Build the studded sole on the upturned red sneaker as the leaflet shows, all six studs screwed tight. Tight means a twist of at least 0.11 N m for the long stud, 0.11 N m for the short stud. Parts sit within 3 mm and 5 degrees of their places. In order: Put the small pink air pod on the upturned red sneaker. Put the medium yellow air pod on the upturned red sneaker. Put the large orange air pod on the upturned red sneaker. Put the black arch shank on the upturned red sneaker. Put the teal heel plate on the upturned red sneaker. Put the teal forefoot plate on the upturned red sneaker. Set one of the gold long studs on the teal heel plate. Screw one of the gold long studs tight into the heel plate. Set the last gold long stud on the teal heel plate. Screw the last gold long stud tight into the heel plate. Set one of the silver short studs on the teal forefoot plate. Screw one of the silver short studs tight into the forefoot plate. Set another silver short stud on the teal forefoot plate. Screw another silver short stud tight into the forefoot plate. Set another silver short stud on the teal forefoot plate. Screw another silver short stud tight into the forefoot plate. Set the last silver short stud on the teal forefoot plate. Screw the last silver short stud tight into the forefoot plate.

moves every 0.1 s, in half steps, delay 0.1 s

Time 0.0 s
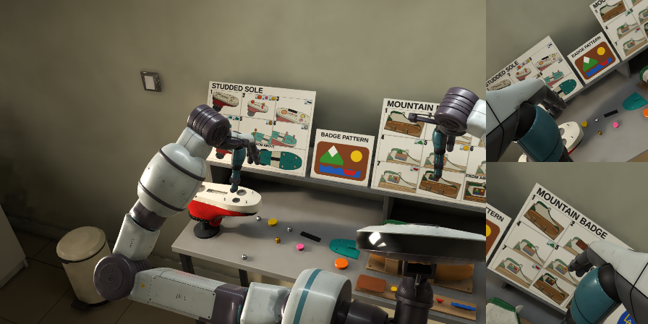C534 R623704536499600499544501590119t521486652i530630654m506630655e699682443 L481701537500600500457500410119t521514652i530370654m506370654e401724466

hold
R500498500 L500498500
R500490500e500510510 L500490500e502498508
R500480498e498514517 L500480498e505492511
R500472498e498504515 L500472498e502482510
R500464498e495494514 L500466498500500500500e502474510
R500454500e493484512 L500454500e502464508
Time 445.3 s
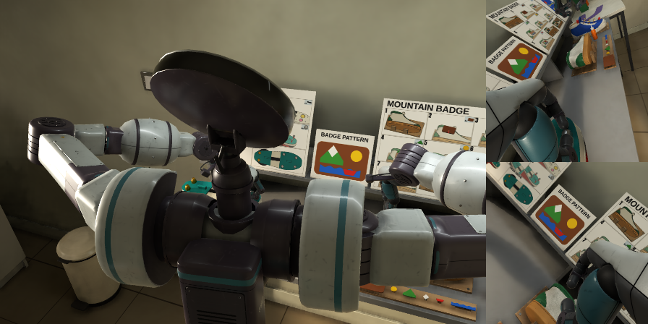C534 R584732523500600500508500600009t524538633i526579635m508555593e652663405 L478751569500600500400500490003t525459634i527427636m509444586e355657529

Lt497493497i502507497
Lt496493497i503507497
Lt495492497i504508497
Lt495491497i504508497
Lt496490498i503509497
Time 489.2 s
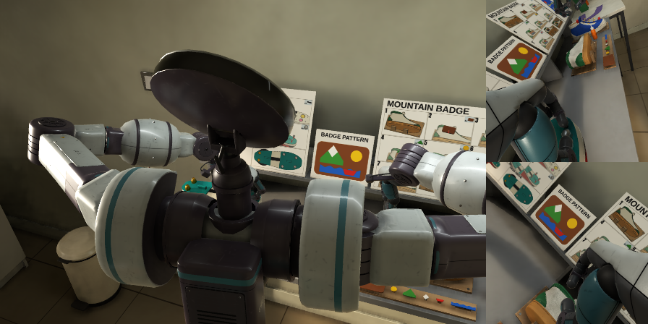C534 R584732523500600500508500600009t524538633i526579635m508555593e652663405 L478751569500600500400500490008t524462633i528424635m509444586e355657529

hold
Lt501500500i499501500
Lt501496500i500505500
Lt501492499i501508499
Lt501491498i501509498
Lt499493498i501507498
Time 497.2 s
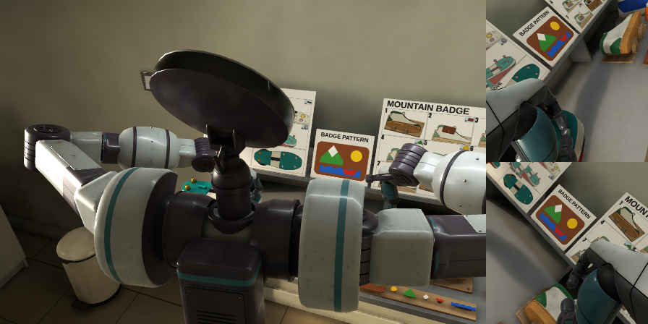C534 R584732523500600500508500600009t524538633i526579635m508555593e652663405 L478753570499600500412499452003t524460633i527428635m509445580e352659527

L500502500500532500500
L502502499500530500500
L502502499500524500500
L502502499500518500500
L499502498500512500500
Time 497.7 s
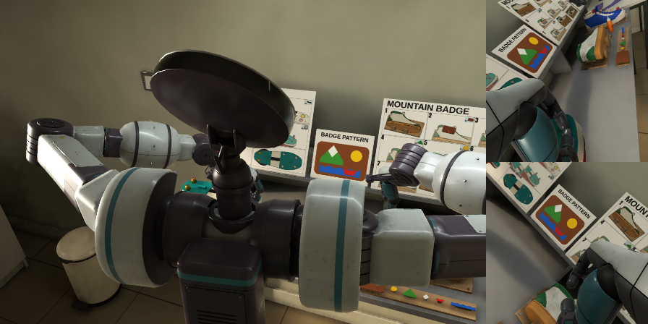C534 R584732523500600500508500600009t524538633i526579635m508555593e652663405 L478753570499600500403499477003t526460633i527428636m509445580e354657528

L499502498500512500500e505498504
L501502497500512500500
L501502497500512500500t500480490m500499499
L501502497500512500500
L499502498498512501500
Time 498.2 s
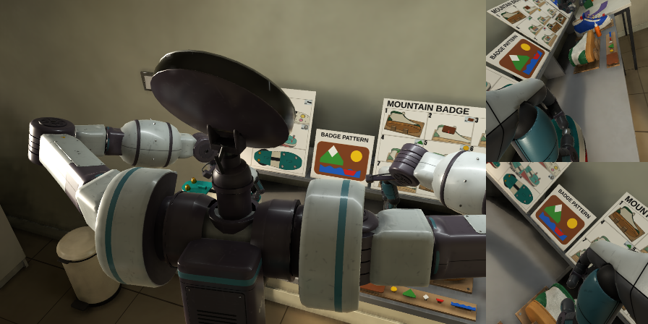C534 R584732523500600500508500600009t524538633i526579635m508555593e652663405 L478753570500600500401500487003t526460633i527428636m509444579e355657529

R500500500 L501502497498512501500
L500500500500496500500
R500500500 L500500500502492499500
hold
hold
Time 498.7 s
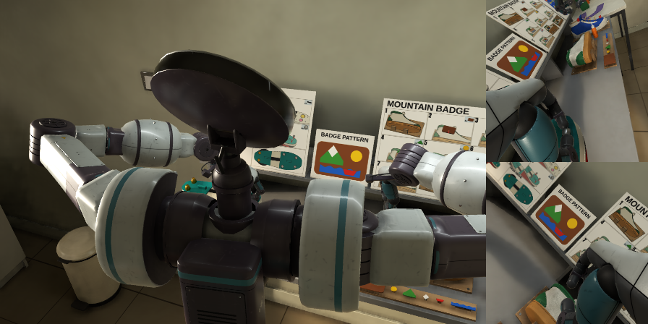C534 R584732523500600500508500600009t524538633i526579635m508555593e652663405 L478752570500600500401500489004t526460634i527428636m509444579e355658529

hold
Lt499488494i502512494
Lt500498499i501502499
Lt500501500i500499500
hold
Lt500501500i500499500
Lt500501500i500499500
Lt499505500i499496500
Lt499506500i499493499m500501506
Lt498504500i499495499m500500507
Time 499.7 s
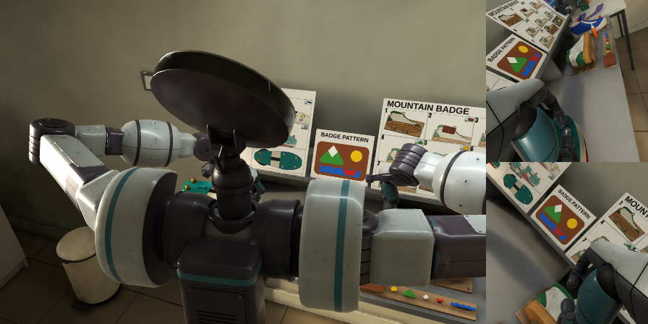C534 R584732523500600500508500600009t524538633i526579635m508555593e652663405 L478752570500600500401500490008t526463634i527425636m509444579e355658529

Lt499499499m500500507
Lt499497500m500500507
Li500501500m500501506
Lt500498500m500501505
hold
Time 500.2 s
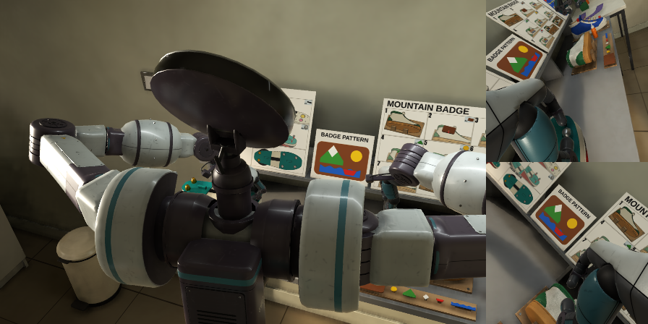C534 R584732523500600500508500600009t524538633i526579635m508555593e652663405 L478752570500600500401500490011t524464633i526420635m509445590e355658529

hold
L497486504t500503500i500496500m500500501
L491468512500498500500t500504500
L469450526500494500500
L443442538500492500500e461478466
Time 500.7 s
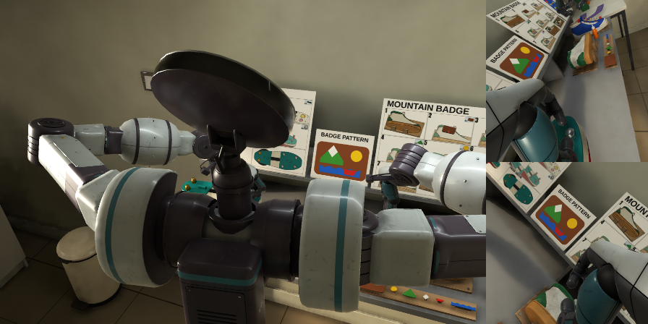C534 R584732523500600500508500600009t524538633i526579635m508555593e652663405 L477749571500600500401500489013t524465633i526418635m509446593e354657528

L419444544500490500500e451480456
L405450547498490501500e448490451
L398458547498492501500e452496449
L397458549500492500500e454496450
L396462547500492500500e462496455
